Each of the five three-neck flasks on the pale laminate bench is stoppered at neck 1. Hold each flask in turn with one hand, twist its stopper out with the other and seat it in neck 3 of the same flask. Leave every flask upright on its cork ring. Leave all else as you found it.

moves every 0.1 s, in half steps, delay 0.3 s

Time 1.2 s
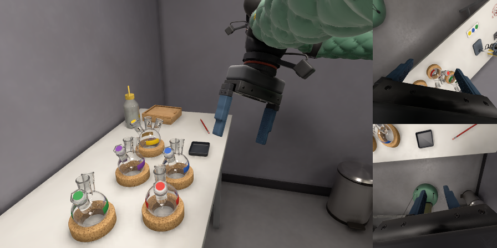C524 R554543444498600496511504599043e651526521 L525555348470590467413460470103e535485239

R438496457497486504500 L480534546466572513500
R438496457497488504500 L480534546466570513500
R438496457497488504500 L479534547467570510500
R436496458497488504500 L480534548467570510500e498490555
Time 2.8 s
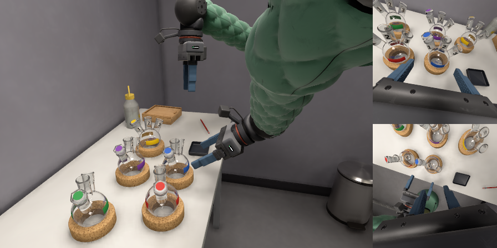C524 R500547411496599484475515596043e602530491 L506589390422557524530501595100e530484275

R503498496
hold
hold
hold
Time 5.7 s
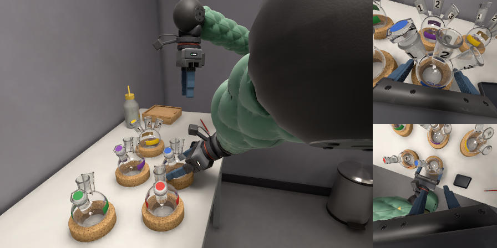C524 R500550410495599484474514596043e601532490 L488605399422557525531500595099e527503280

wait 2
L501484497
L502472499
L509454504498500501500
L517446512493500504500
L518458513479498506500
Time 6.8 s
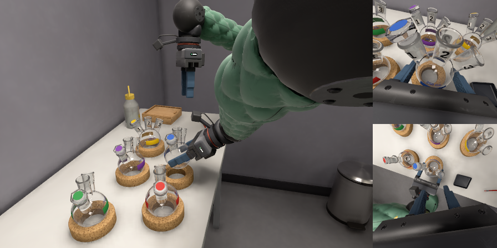C524 R500550410496599484474514596043e601532490 L490596401421557521530507595085e528495283

R502506495 L516492510462498513500e508518565
R498528492 L516492510465498511500e505530555
R495546489 L514494506470496508500
R497548490 L510494506481498507500
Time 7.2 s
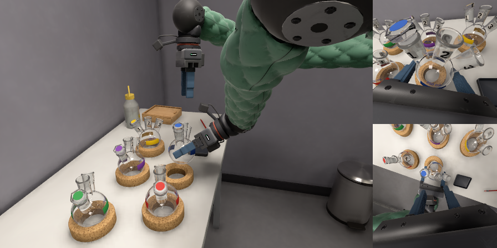C524 R500551410496599484474514596043e601532490 L493594404416554504526535590085e531489300

R501534493 L510496506488500504500
R502516495 L508494503
hold
hold
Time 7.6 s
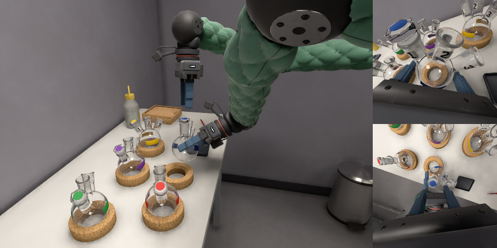C524 R499559409496599484474514596043e601536489 L495594406412548492522555581085e533490310

hold
hold
hold
hold
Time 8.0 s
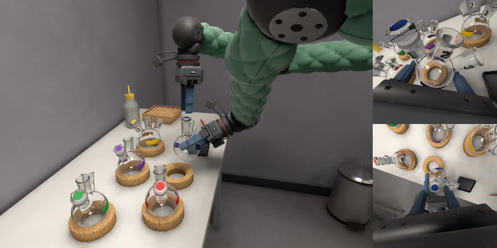C524 R499561409496599484474514596043e601537489 L496593407412547491522557579085e533490311

R501498497
R500498496
hold
L501498497
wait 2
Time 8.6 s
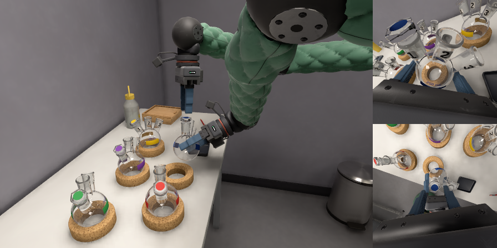C524 R499562409496599484474514596043e601537489 L496593407412547491522557579085e533490311

R503502496
R502510495
R499524494e494510492
R498530492
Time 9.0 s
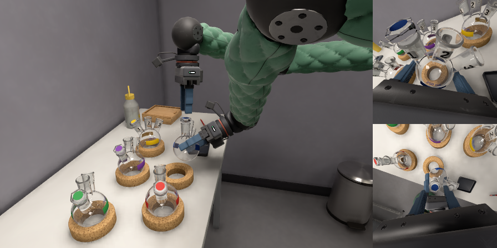C524 R499562409496599484474514596043e601537489 L496594407412547491522557579085e533490311

R501526493
R501518493
hold
hold
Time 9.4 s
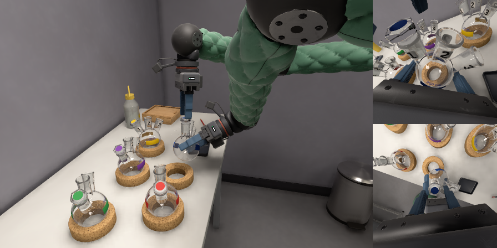C524 R498567408496599484474514596043e601538489 L496594407412547491522557579085e533490311

R503496496500500500468
hold
hold
hold
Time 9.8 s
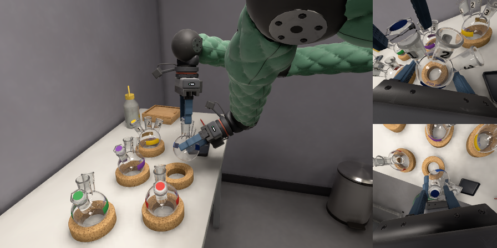C524 R498569408496599484474514596043e601540488 L496594407412547491522557579085e533490311

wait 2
R502496499501498502500
R502494499502484504500
R502494499503468505500
R501494497504448509500
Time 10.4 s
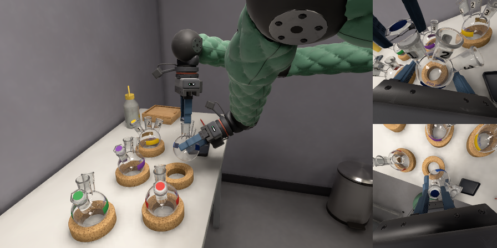C524 R498569407496599484474515596029e601540488 L496594407412547491522557579085e533490311

R501494497504436512500
R501492497503442510500
R502488499504456507500
R503478501503470505500
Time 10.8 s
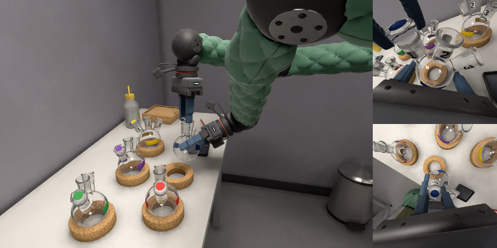C524 R498569408496599484448511584029e601540488 L496593407412547491522557579085e533490311

R504468503500478504500
R503450510498482505500e496482500 L501496497503500501500
R502444517496484504500e504480507 L501496497508500498500
R501462533486490507500 L504496498518500495500
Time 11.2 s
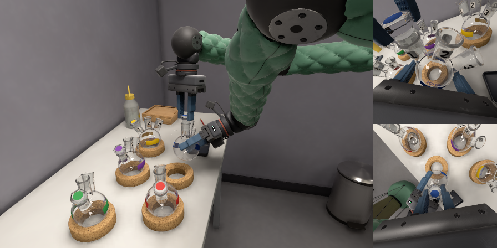C524 R498566408496599484424507565029e601539489 L496594407412547491522557579085e533490311

R503492546475496508500 L504496498529500495500
R507512555469500509500 L503498501534500492500
R513518549469500509500 L501498502536500491500
R521520546469500509500 L502496499536500491500
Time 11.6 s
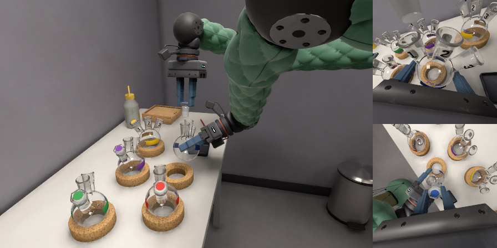C524 R499558414493597477418508557029e604535492 L496593407413549495523549584085e532491309

R525520537470500508500 L504496498534500492500
R522524522477500507500 L504496498526500494500
R516522505487500504500 L501496497516500496500
R507514496
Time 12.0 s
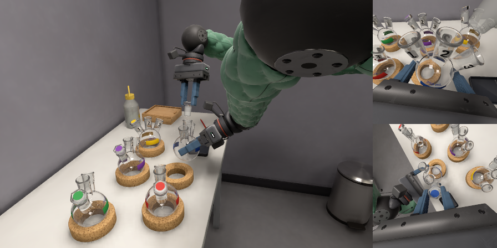C524 R501563425487588455417515554029e617544500 L496594407417555508525525594085e529495297

hold
R501498497500500500500
hold
hold
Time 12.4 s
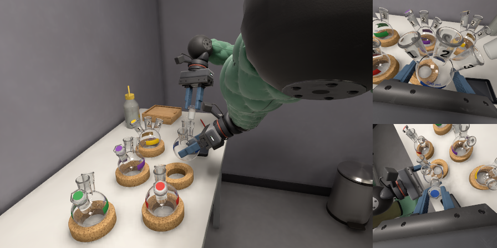C524 R504567426485584448417518553029e625551504 L496594407418556513525514596085e528499291

R499502494499498498500
R496508491498498496500
R496516487e482506487
R496520484501502497500
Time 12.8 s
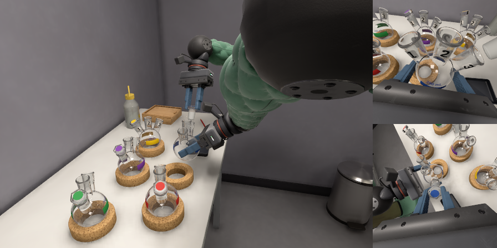C524 R504567426485584447417518553029e625551504 L496594407418556513525515596085e528499291

R496522479498512492500
R498524479496524484500 L504496498
R497520481495530482500
R499516485495532480500
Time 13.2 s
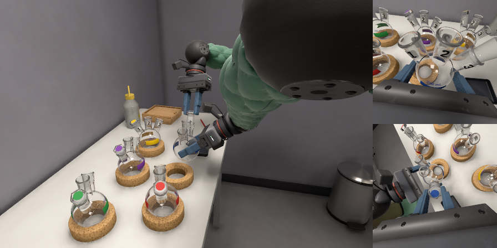C524 R503571424487584447418521553029e624551503 L496594407418556513525515596085e528499291

R500514487495534480500
R500512487495538478500
R500508491493552468500
R501504493489564461500e490500494
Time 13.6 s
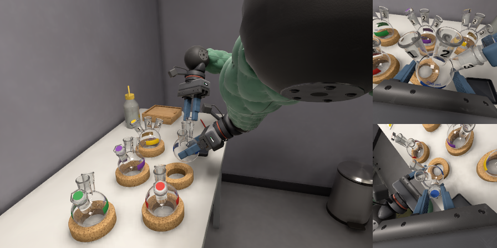C524 R502575421487584447435533568029e623553501 L496595407418556513525515596085e528499291

R501502493491550469500
hold
hold
hold
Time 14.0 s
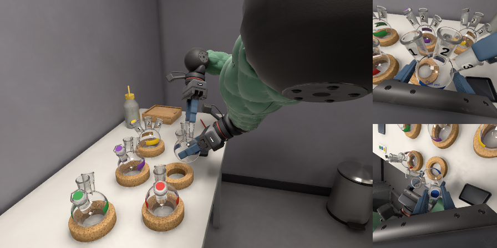C524 R502576421486584447473549583030e623553501 L496595407419557514527515595085e528499290

R502498495
R504494498
R504490500
R504488500
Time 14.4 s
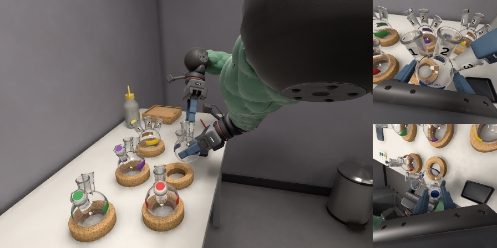C524 R502576421487584447478550584030e622552502 L496594407418556514526515595085e528499291

hold
hold
hold
R502494499499502498513
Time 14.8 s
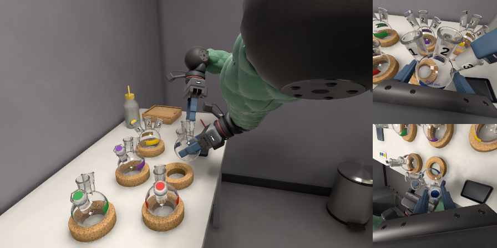C524 R502575421487584447478549584030e623552502 L497593407418556514526514595085e528498291

hold
hold
R504494498500500500500
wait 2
R503484505 L500496496
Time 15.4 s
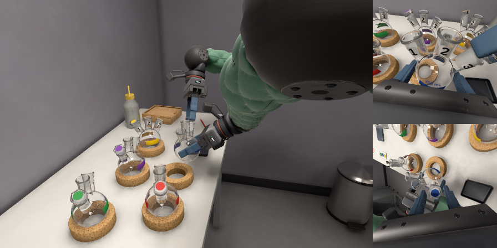C524 R502575422487584447479550584043e623552502 L496594407418556513525515596085e528499291

R506460521 L497496495
R510438533 L488498486507500501500e497512490
R513430538 L476500474518500504500e495520467
R511444530 L466512463522500504500e492538448
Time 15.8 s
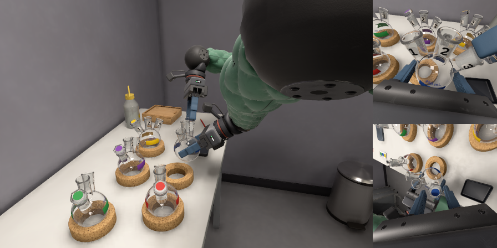C524 R502574422487584447478550584043e623551502 L496594407418556513525515596085e528499291

L464530460520500504500e492552453
R500490500 L471540470515500504500e495550471
L486540485e497544495
R502498499 L498530496
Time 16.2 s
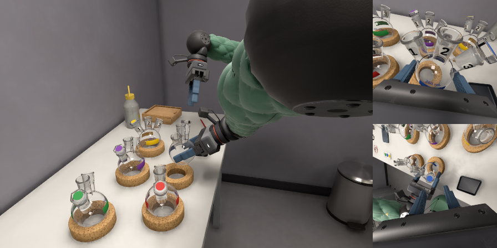C524 R504562430487584447478550584043e625546505 L491595403417553518525506597085e527501284

L504516500
L504506498
hold
hold
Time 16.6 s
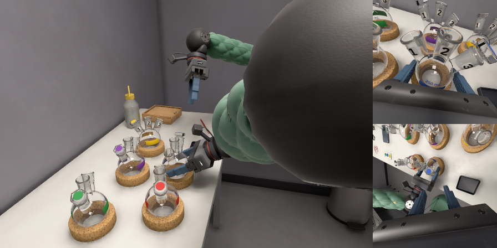C524 R504562430487584447478550584043e625546505 L487604399416550522525500597085e526509280

hold
hold
hold
L503502496499500498517
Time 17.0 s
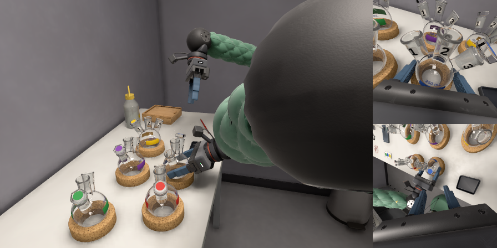C524 R504561430487584447478550584043e625546505 L487605399416550522525500597085e526509280

hold
hold
hold
R502494495 L503494496
R497494481 L509490496
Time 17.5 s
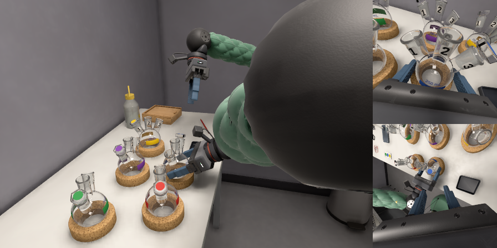C524 R504561430487584447478550584043e625546505 L488605399416550522525500597099e526510280

R493492463503498501500e467494479 L519482493
R484492437511494499500 L537472488
R475488414520490499500 L554460482
R469488399526486498500 L571450476500494500500
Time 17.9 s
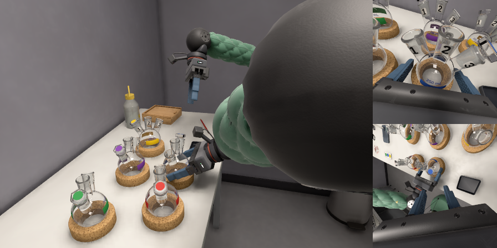C524 R504561429487584447478550584043e624546505 L488605399416551522525500597102e526509280

R470486401529484499500 L578440472501486497500
R471486403530484498500 L580438464500480496500e502474499
R471486403530484498500e406458415 L574444447500476496500e503476492
R471486403529484499500e407456408 L554460421497476495500
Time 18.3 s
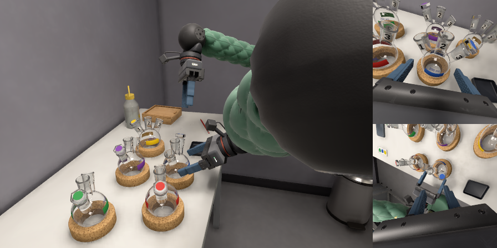C524 R499560413491590457473540588043e611542496 L498597396416551520524500597102e526505277

R471486403529486499500e414458404 L528480399499474494500
R470488401529486499500 L495500393499474494500
R470486401530484498500 L468514400500474496500
R469486402530484498500 L446520429498480496500
